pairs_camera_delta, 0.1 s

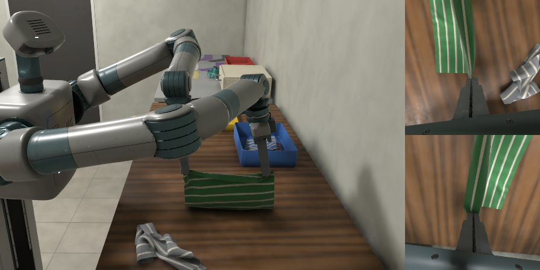R 187 106 1133, 19 91 37, 2 -38 93, 2. L -52 100 1136, 7 92 37, -2 38 -93, 2. Base. Camera 676, 2 -93 -37

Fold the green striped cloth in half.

R: position x=-1 y=+25 z=-15 rotation rx=-0.1 ry=+0.0 rz=+0.0 grip=-2 | L: position x=-1 y=+25 z=-15 rotation rx=-0.2 ry=+0.0 rz=+0.0 grip=-2 | base forward=+0 left=+0 turn_left=+0.0
